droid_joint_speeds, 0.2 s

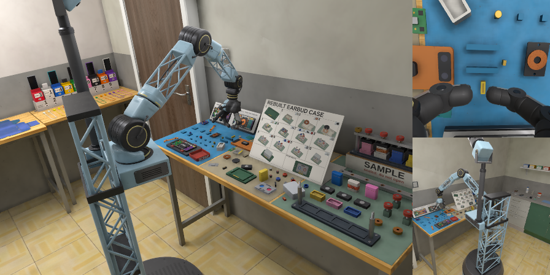R joints -14 49 18 87 -10 53 -69, 695 336 75, -16 2 -99, -22 97 6, 16, tips 0 -23 157, 30 124 158, 0 16 160, -30 124 158. Torso joints 556. Camera -138 -1312 851, 34 85 -41, 90 -42 -12

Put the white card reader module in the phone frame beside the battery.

[0.06, 0.15, 0.00, -0.29, 0.00, 0.19, -0.11, 0.91, 0.000, 0.000, 0.000, 0.000, 0.005, -0.002, 0.000, 0.005, 0.002, 0.000, 0.005, -0.002, 0.000]
